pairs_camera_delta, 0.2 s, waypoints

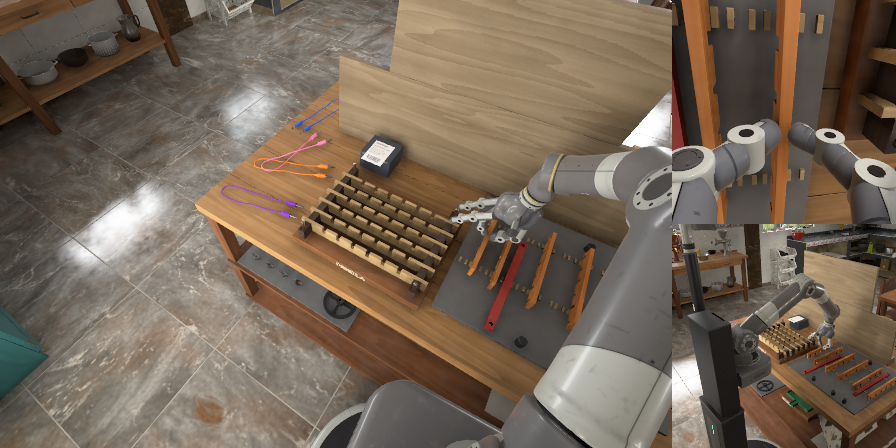R 454 28 967, -16 50 85, -82 -54 16, 4, tips 0 -15 175, 30 111 168, 0 13 177, -30 109 169. Base. Camera 872, 0 -59 -81

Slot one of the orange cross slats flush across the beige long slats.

position x=-3 y=-25 z=-34 rotation rx=-0.1 ry=+0.0 rz=+0.0 grip=-4 thumb thumb_x=+0 thumb_y=+14 thumb_z=-6 index index_x=+0 index_y=-8 index_z=+5 middle middle_x=+0 middle_y=-20 middle_z=-9 ring ring_x=+0 ring_y=-5 ring_z=+3 | base forward=+0 left=+0 turn_left=+0.0
